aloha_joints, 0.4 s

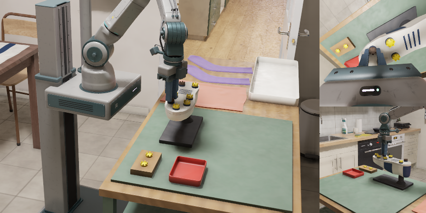R joints -12 34 -62 101 32 65 -42, 473 -263 1067, 0 -1 -100, 30 95 -1, 21. Torso joints 547. Base. Camera 939 -1707 1712, -30 86 -41, 94 35 4
[-0.215, 0.587, -1.080, 1.757, 0.562, 1.137, -0.736, 0.19, 0.547, 0.000, 0.000, 0.000]

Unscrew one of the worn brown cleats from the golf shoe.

[-0.073, 0.489, -0.846, 1.754, 0.405, 1.080, -1.555, 0.00, 0.547, 0.000, 0.000, -0.001]
